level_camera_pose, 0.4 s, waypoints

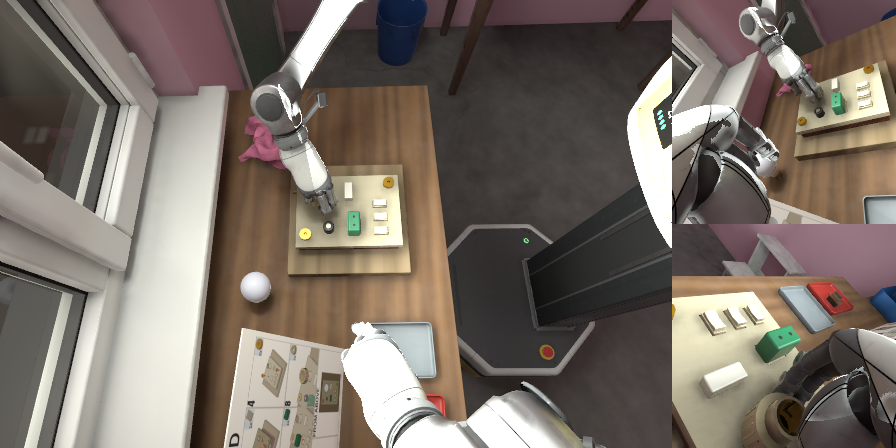R -58 779 383, 0 100 1, 46 1 -89, 43, tips 14 21 134, 26 81 135, 7 80 135, -11 46 60. L 45 583 20, 0 100 0, 50 0 -86, 74, tips 9 10 133, 16 -112 134, 6 -47 80, -11 -43 71. Base. Camera 871, -3 93 37, 100 3 0
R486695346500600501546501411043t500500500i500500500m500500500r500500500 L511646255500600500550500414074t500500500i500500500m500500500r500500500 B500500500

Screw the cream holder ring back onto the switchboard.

R486695346500600501459501409030t500520496i498490499m500492498 L511646255500600500552500414074m500501500 B500500501
